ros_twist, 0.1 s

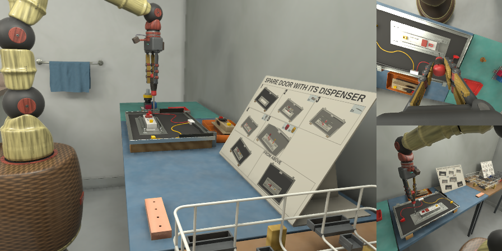R 491 244 184, 0 -1 -100, -39 92 -1, 30. Camera 431 -1037 301, 17 95 -25, 99 -17 2

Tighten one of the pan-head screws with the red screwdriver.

twist: {linear: {x: 0.009, y: 0.004, z: 0.000}, angular: {x: 0.00, y: 0.00, z: -2.18}}
gripper: {position: 0.000}
